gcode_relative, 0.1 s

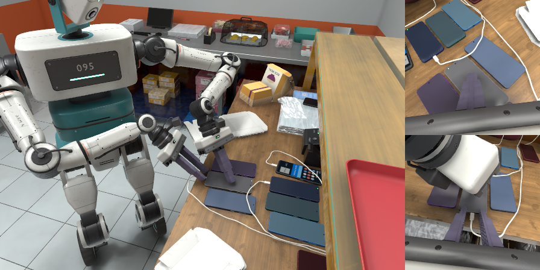R 388 274 794, 49 57 -66, 76 -65 0, 30. L 456 347 795, 60 14 -79, 23 -97 0, 0. Camera 1004 -55 1452, -72 38 -58, 46 89 1

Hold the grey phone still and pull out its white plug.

T1 G91 G1 X-0.5 Y0.5 Z-1.6
